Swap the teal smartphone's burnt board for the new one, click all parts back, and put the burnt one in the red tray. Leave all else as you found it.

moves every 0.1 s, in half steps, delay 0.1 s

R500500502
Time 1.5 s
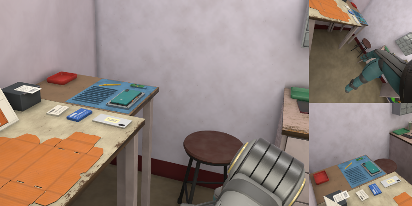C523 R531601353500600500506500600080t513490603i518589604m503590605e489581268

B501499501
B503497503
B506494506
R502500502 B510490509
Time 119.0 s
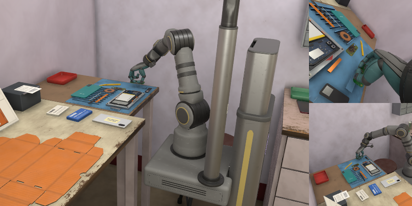C523 R482641639495600498406496534000t514529590i515547592m506536557e526572562

R494490483
R488482464
R481482433
R476488409500502500500
R472494392
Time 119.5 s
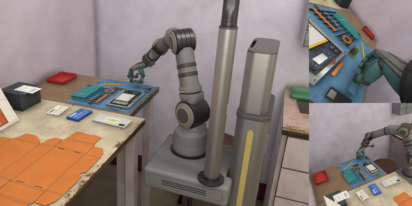C523 R481639635495600498406496534000t514529590i515547592m506536557e528570558

R468496386
R468498384500502498500
R468498384
R468498384500502500500
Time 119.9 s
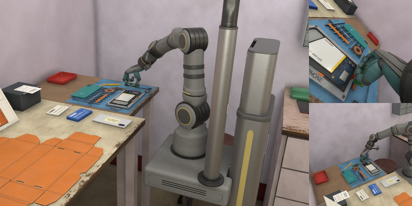C523 R477639618495600498407496535000t514529590i515547592m506536557e537567546

R470498386500502500500
R468498386
R468498386498502500500
R469502390498502500500
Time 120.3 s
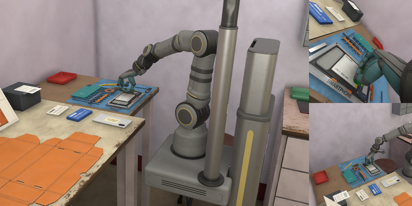C523 R472638602495600499407496537000t514529590i515547592m506536557e547567537

R474508401
R482518430
R489524459
R495522485
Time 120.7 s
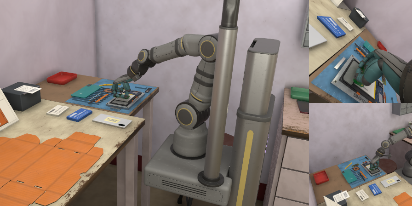C523 R468639585495600499407496538000t514529590i515547592m506536557e552568531

hold
hold
hold
hold
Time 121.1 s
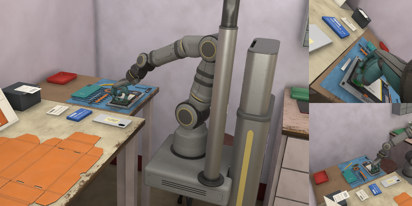C523 R467642582495600498407496538000t514529590i515547592m506536557e552568531

R500500500500502500500
hold
hold
hold
hold
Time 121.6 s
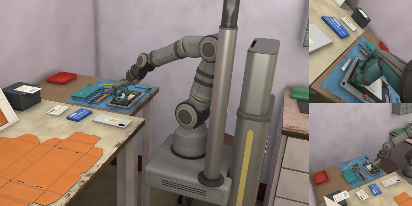C523 R467642582495600498408496538000t514529590i515547592m506536557e553568531

R498502502500502498500
R498504502500506500500
R498508502
R498508502500504500500
R498508500
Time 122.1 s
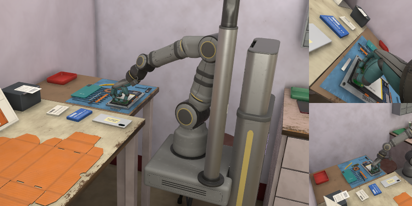C523 R467643582495600498409496541000t514529590i515547592m506536557e552568530

R498506500
hold
R500502498
R497502497
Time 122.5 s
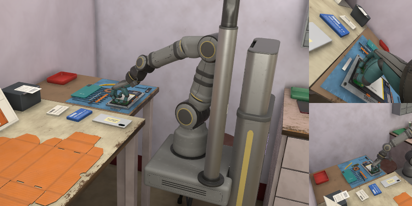C523 R467644582495600498409496541000t514529590i515547592m506536557e552568531

hold
hold
hold
Rt501502500i500498499
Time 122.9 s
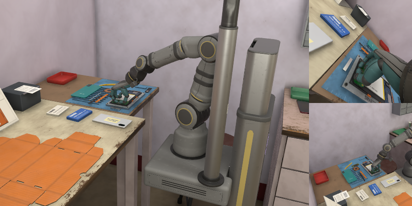C523 R467644581495600498409496541000t514529590i515547592m506536557e552568531

Rt500501500i500499500
Rt500499500i500501500
Rt500498500i500502500
R500500500t500497500i500503500
R500500500i499504500m500500501
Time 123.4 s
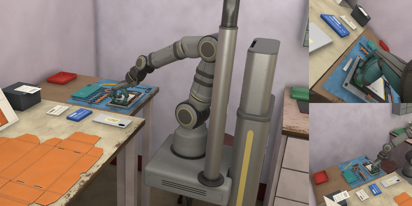C523 R467644581495600498409496541001t514529590i515548592m506536557e552568531

Rm500500503
Rm500500504
hold
R495500503
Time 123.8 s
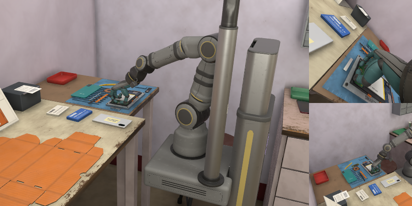C523 R467644581495600498409496541004t514527590i515551592m506536559e552568530

R493500506m500501501
R491500506
R493500504
hold
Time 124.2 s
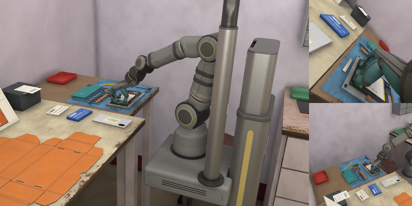C523 R466644582495600498409496541005t514526590i515552592m506537562e551568531

hold
R500498500t501501500
R500496502
R500488502
R497482507
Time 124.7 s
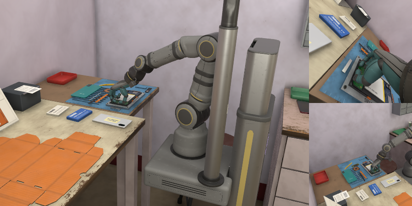C523 R466644582495600498409496541005t514526591i515552592m506537562e551568531

R485478526500494500500
R474482547500488498500
R469488552500486498500
R472492547500488498500
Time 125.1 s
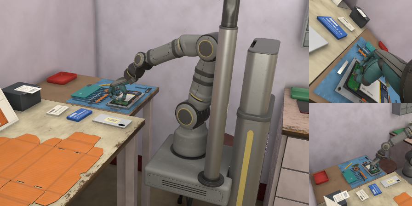C523 R464641584495600498408497539005t515527590i515552592m506537562e549567533

R482494531
hold
hold
hold
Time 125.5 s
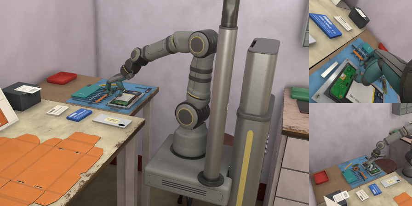C523 R461640590497600498406498534005t515527590i515552592m506537562e544567538

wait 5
R497500513
R496500530
R493502561
R489502589
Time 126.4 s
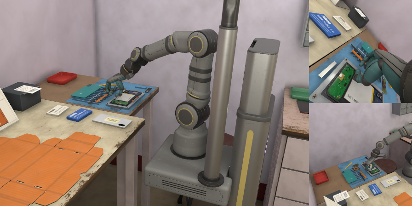C523 R461640592496600498406497534005t515527590i515552592m506537562e543566539

R486504612
R485502624
R486502630
R486502632
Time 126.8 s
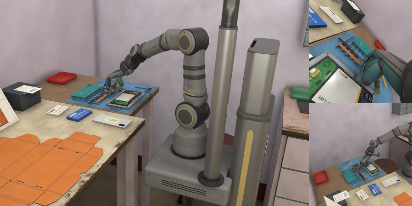C523 R459640606497600497406498534005t515527590i515552592m506537562e534567546

R484504631
R486506628
R487512605
R491516580
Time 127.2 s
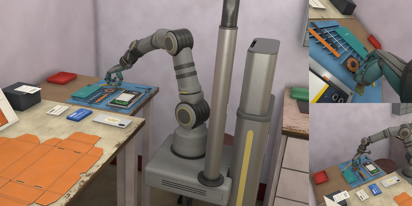C523 R456640627497600497406498534005t515527590i515552592m506537562e523571558

R494514546
hold
R500504508
hold
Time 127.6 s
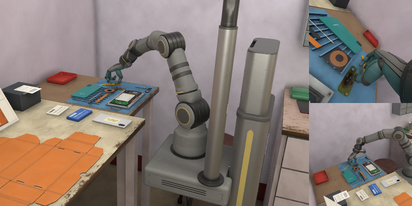C523 R455643637497600497406498534005t515527590i515552592m506537562e518576565

hold
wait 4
R498504498
R497510495
R496518491
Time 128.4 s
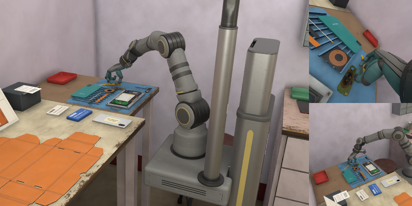C523 R455643637496600498406497534005t515527590i515552592m506537562e518576566

R497524486
R498522490
R499518494
hold
